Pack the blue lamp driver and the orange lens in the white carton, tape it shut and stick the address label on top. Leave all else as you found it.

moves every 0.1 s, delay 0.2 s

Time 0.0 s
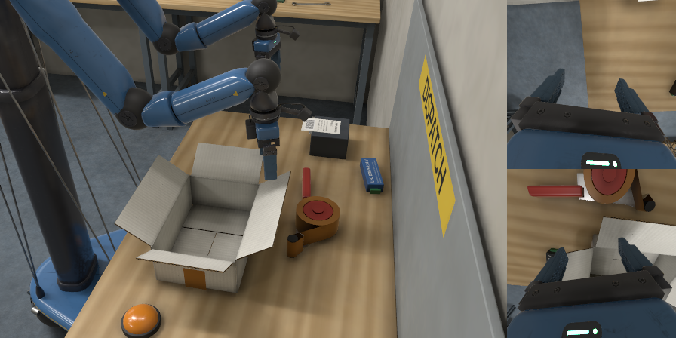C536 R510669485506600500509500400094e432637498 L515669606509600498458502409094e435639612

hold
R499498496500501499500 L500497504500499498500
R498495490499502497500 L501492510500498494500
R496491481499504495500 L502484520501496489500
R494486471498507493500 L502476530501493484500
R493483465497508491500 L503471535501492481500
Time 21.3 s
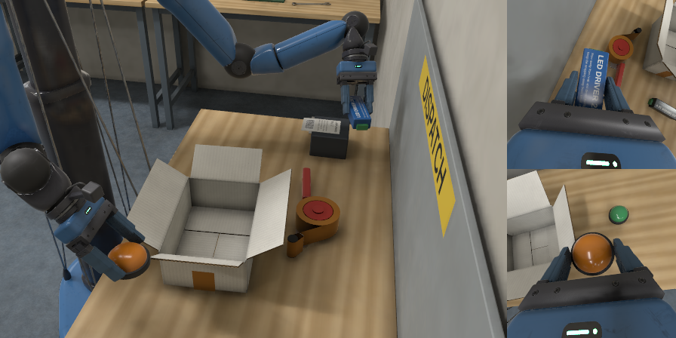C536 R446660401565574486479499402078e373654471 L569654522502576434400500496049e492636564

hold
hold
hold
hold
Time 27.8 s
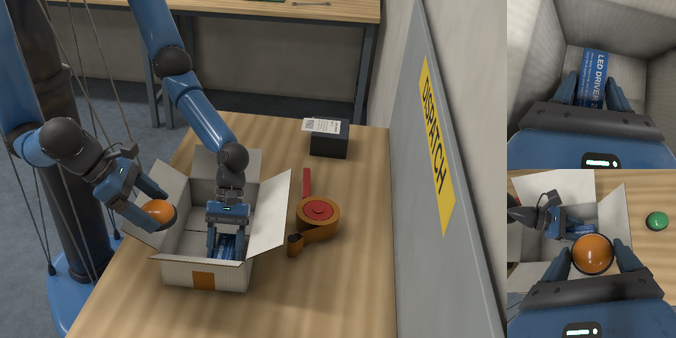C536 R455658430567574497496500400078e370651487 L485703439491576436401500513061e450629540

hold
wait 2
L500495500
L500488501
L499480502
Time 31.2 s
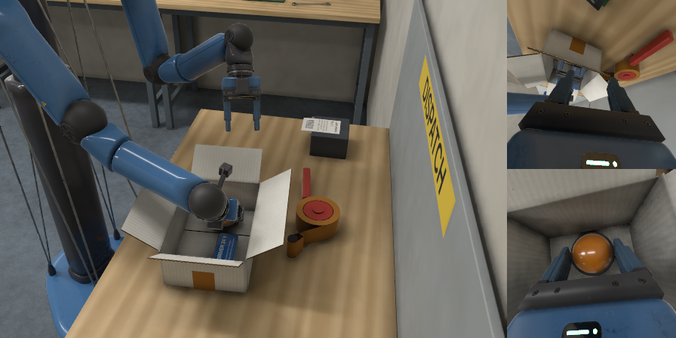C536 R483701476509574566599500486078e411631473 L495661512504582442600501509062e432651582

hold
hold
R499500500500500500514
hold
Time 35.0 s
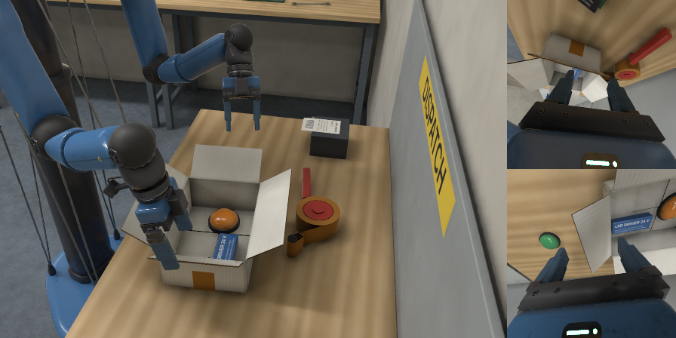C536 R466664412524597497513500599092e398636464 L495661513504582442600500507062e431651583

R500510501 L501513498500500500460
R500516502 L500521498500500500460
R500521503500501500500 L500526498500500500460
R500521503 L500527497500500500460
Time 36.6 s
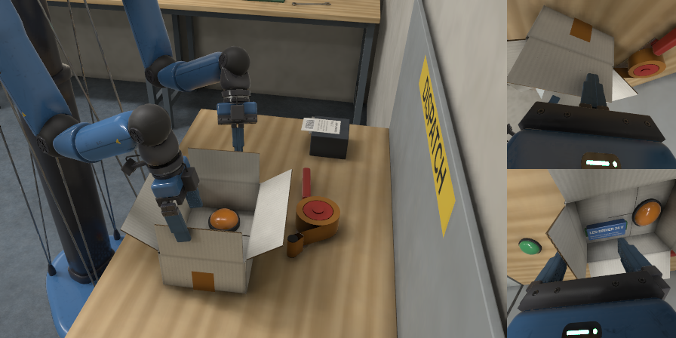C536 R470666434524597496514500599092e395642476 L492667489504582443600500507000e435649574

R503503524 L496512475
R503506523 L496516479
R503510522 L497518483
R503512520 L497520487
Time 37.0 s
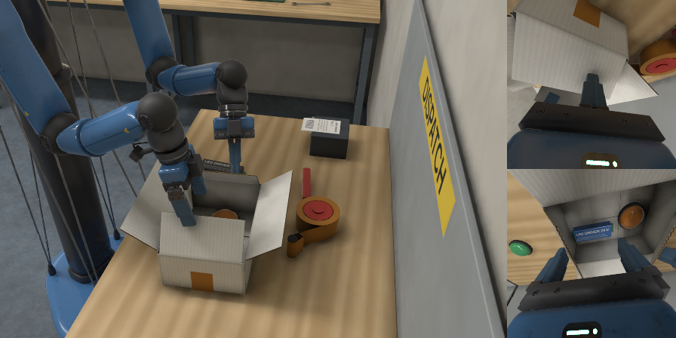C536 R471667444524597496514500599092e394643481 L491671477504582443600500507000e437647569

R502514517 L498521491
R501517514 L498518494
R501520512 L499514497
R501522510 L500508499
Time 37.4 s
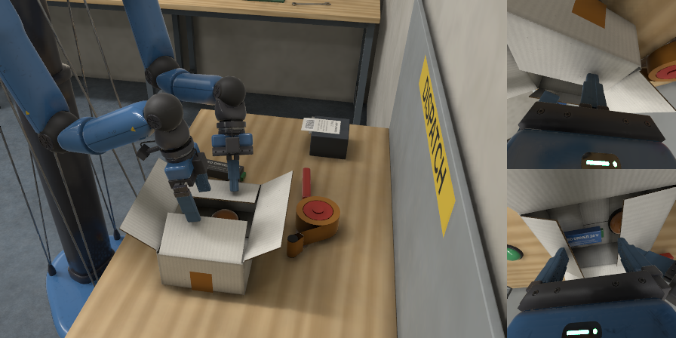C536 R472672453524597496514501599092e391645485 L490679472504582442600500507000e437646566

R501522508 L501501500
R501518505 L504490501
R500513502 L508479502
R500507501 L516472502499500500500
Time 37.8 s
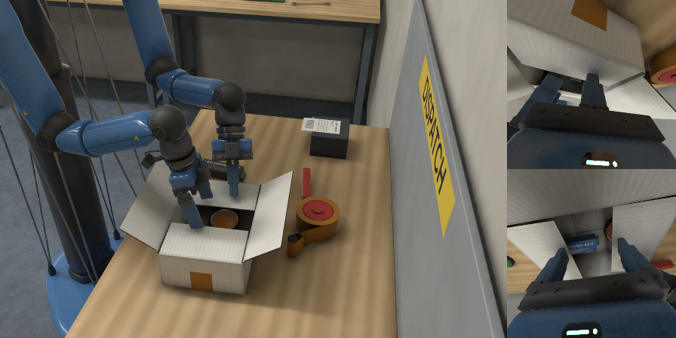C536 R472682457524597496514500599092e388647488 L490681471504582442600500507000e437646566

L523470502498501500500
L535475501496501499500
L545480500494501499500
L550482500493501500500
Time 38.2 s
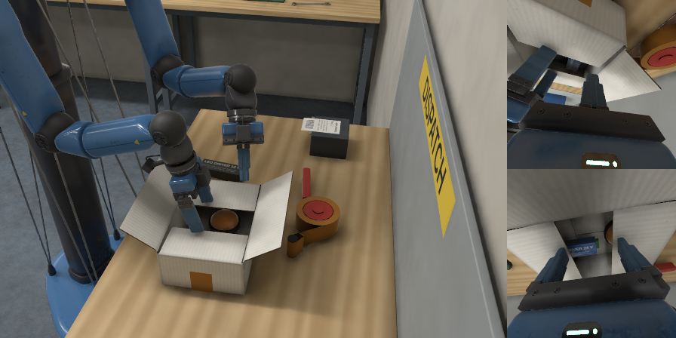C536 R472684457524597496514500599092e387647489 L498669472504580440600500506000e442644564

L550484500493501500500
L548493498495500499500
L546501497
L536505497499500500500
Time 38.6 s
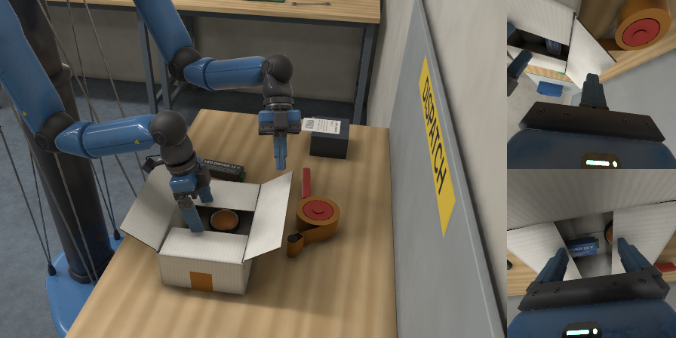C536 R472684457524597496514500599092e387647489 L520662472503574433600500505000e455638560

L525505497
L513504499
hold
hold
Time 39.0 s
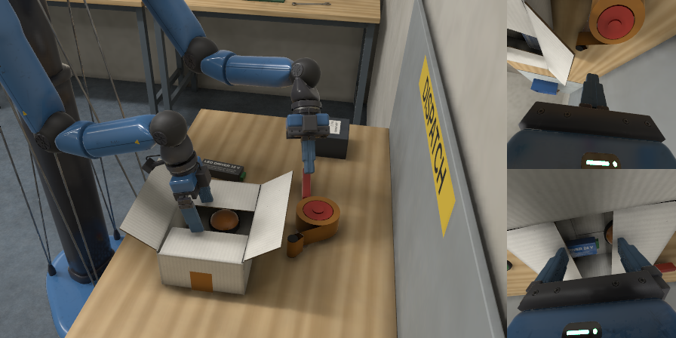C536 R472684457524597496514500599092e387647489 L534664470503573431600500505000e467629556

hold
L500506497
L500513494500501500500
L500520493500502500500
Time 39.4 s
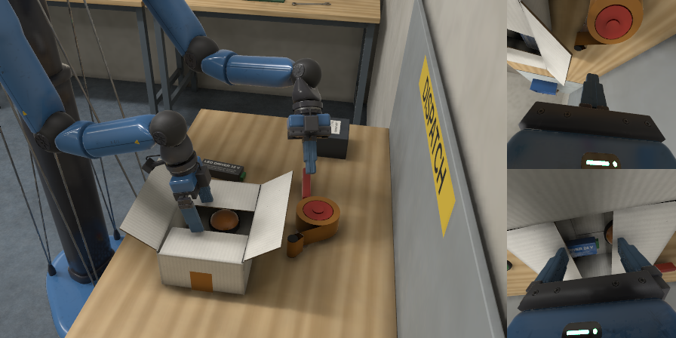C536 R472684457524597496514500599092e387647489 L534664470504573432600500505000e467628556

L499523494500502500500
L493521498
L487513502500501500500
L480500504500502500500
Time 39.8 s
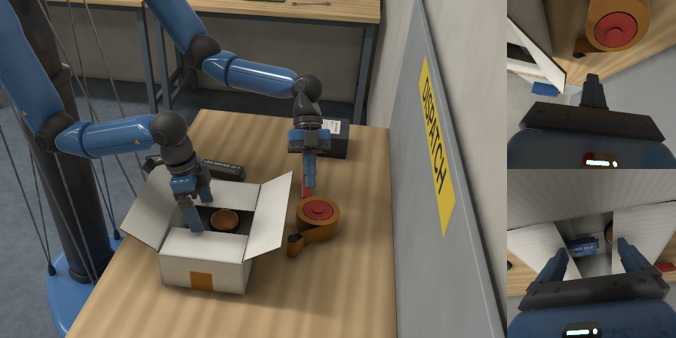C536 R472684457524597496514500599092e387647489 L534673467502573432600500502000e468627554

L474488504500503500500
L470484505500505500500
L466487505500506500500
L464491505500506500500
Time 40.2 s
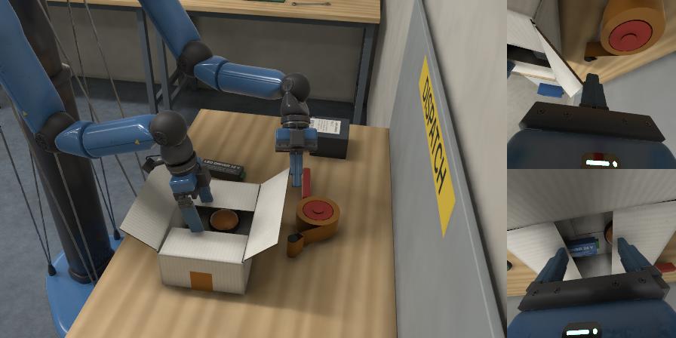C536 R472684457524597497514500599092e387647489 L525671469500573431600499499000e462632557

L464495505500506501500
L466499505500506501500
L468502504500506501500
L473506504500506500500
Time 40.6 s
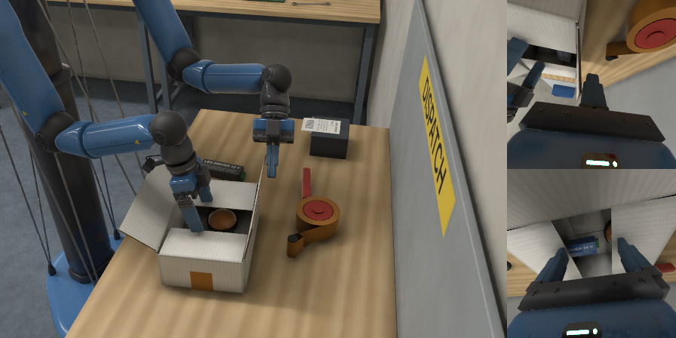C536 R472684457524597497514500599092e387647489 L510667471493573432599499490000e454639561

R501499499 L478509504500506500500
R500495498 L480513504500504501500
R498489498500501500500 L482516504501503501500
R495477498 L484519503
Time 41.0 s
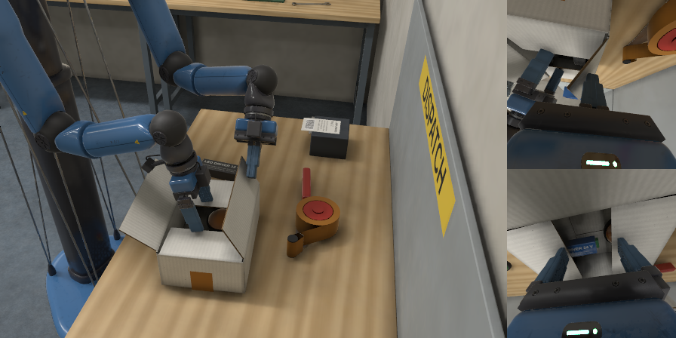C536 R472683457524597497514500599092e387647489 L499669473488572432598499482000e448642564

R490467498500502499500 L487521503
R479467499499502497500 L490520503
R467473500499501495500 L493517502
R457478502499501494500 L495512501
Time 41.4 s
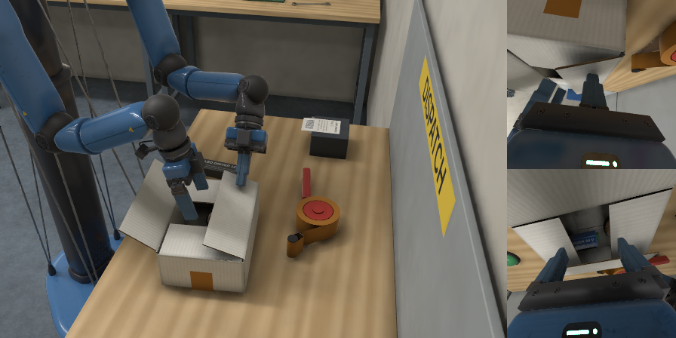C536 R469673457525597496516500599092e387647488 L493676474487573432598499480000e443645567

R452482503499500493500
R451488504499500494500
R452494504499500496500 L498504501
R456500505
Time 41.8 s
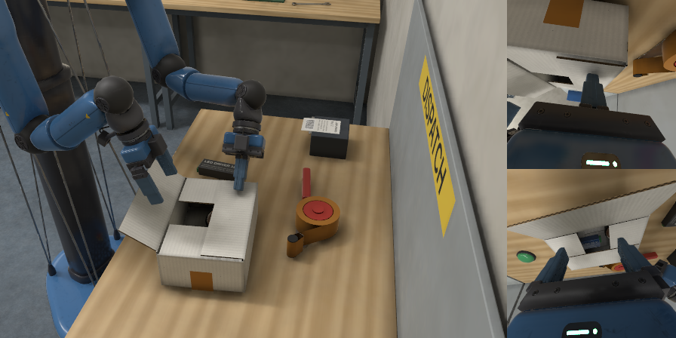C536 R450664458534594494517500599092e373651493 L492679474487573432598499480000e442646568

R463504505
R476504504500500500500
R488502502
hold
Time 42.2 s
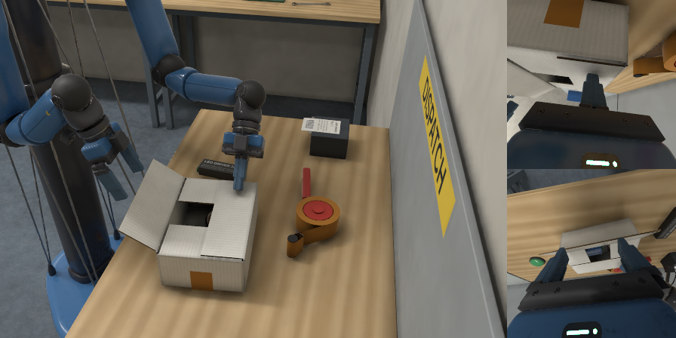C536 R432664460537593494516500599092e357652502 L492679474487573433598499480000e442646568

hold
hold
R500500500
R500501500
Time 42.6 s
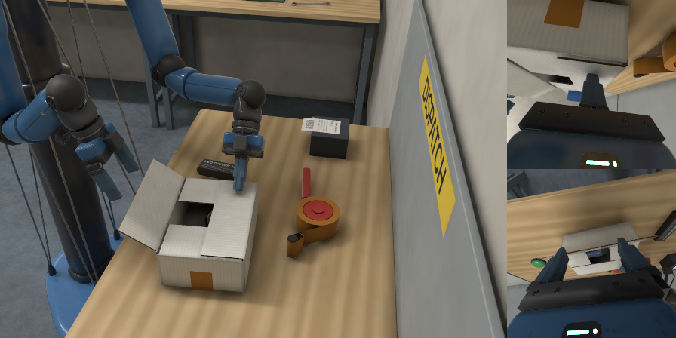C536 R430664461537593494516500599092e354652504 L492679474487573433598499480000e442646568

R499507498500499500500
R498513496500497500500
R497520496500497500500
R499525496500497500500
R506522497
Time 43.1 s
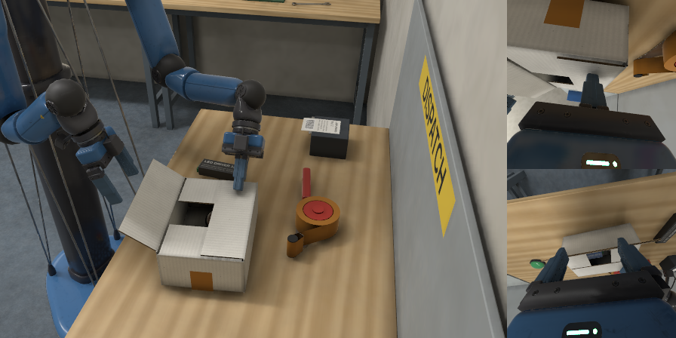C536 R430667460537593495514500599092e353652505 L492679474487573433598499480000e442646568

R513514497
R520499497500500499500
R526486497500500498500
R528481497500500498500
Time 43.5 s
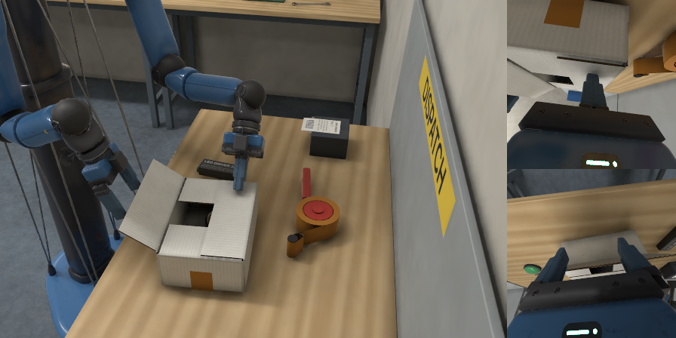C536 R432676458537593496512500599092e352652506 L492679474487573433598499480000e442646568

R529482497500500498500
R529486497500500498500
R528490497500500497500
R529494496499500497500
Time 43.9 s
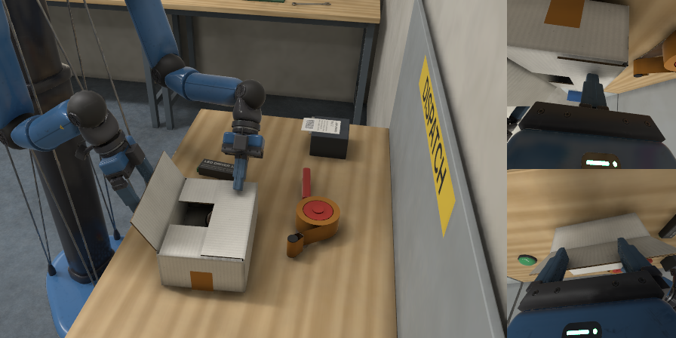C536 R444669457540592496512500599092e362652499 L492679474487573433598499480000e442646568

R529499496499500497500
R528506497500500497500
R526511497500500497500
R523516497500500497500
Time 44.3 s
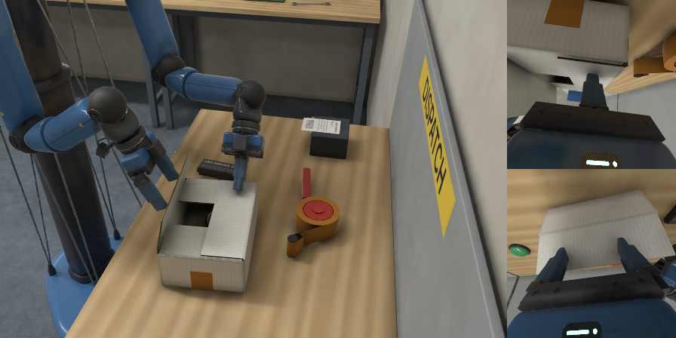C536 R456666455543590495512500599092e370651494 L492679474487573433598499480000e442646568

R520519498500500497500
R516520499500500497500
R511520499500500497500
R507517499
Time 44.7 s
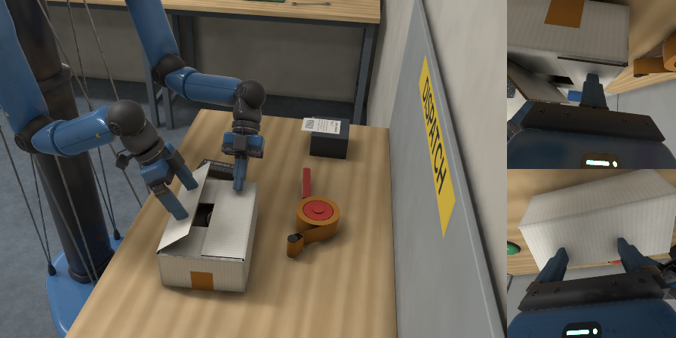C536 R466673454547588495512500599092e374651492 L492679474487573433598499480000e442646568

R505514499500500499500
R503509500
R501503500 L500503500
R499494500 L501496500
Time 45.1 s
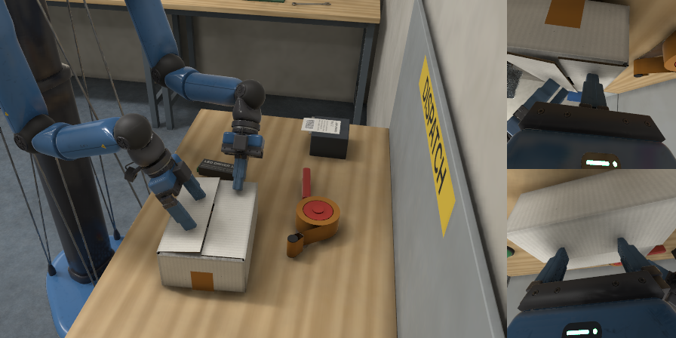C536 R470679454549587494512500599092e373651493 L492679474487573433598499480000e442646568

R498485500 L503486500
R496474500 L505473499500500500500
R495464501 L506465499
R494460501 L506461499
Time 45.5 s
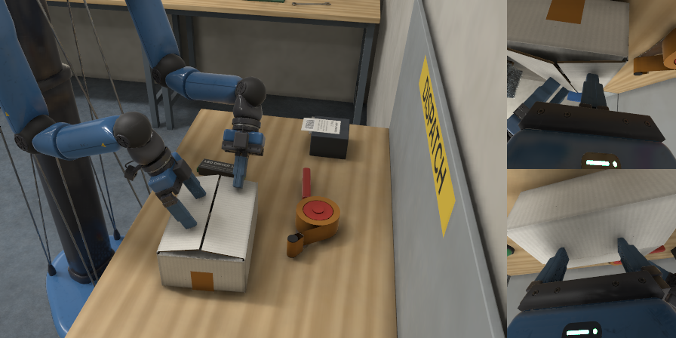C536 R469677454549587494512500599092e373651493 L492676474486573433598500480000e442645568

R493461501 L506461499
R495469500 L504468499
R497478500 L503478500
R498488500 L502489500
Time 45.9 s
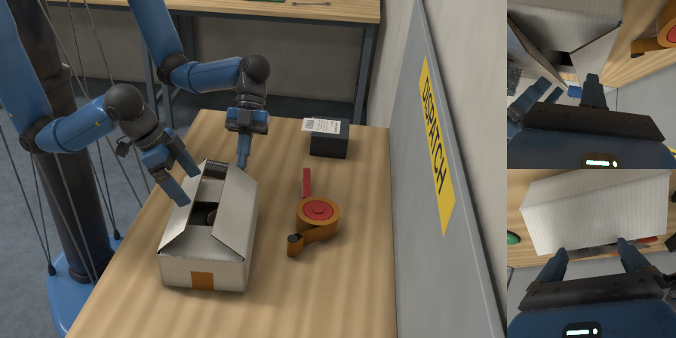C536 R467660454550587494512500599092e377650490 L495660474487573433598499480000e447643564

hold
hold
hold
B500500501
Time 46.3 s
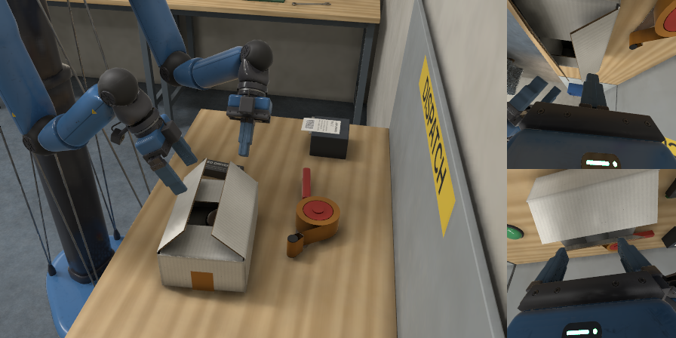C536 R466654454549587494512500599092e380649489 L496654474486573433598500480000e449642563

B503497508
B508492522
L500500499 B514487538
B519483551
B524480560
